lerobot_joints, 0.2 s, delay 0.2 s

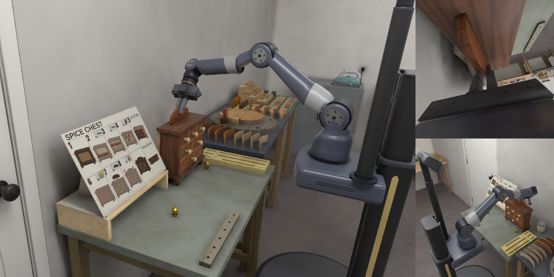R joints 8 64 37 41 87 77, 693 61 291, 0 66 -75, -100 0 0, 10. Torso joints 537. Base. Camera 75 1302 685, 34 -88 -35, -92 -38 5
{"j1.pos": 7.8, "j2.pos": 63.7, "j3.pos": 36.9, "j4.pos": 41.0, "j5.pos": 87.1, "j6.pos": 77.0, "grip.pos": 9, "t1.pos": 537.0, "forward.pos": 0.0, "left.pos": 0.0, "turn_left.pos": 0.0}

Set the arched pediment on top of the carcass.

{"j1.pos": 7.7, "j2.pos": 63.9, "j3.pos": 37.1, "j4.pos": 40.7, "j5.pos": 86.7, "j6.pos": 76.9, "grip.pos": 0, "t1.pos": 536.9, "forward.pos": 0.1, "left.pos": 0.0, "turn_left.pos": 0.0}
